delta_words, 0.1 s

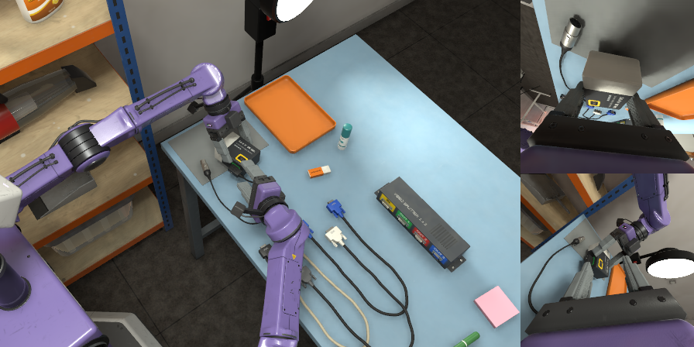R 10 1101 667, -44 31 84, 13 -91 40, 55. L -14 1177 796, 36 84 -39, 63 9 77, 75. Camera 2024, 3 85 52, 100 -4 0

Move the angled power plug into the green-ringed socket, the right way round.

R right 0 tipaway 0 L right 2 down 13 away 2 tipaway 3 cw 5 tipright 3 close 10
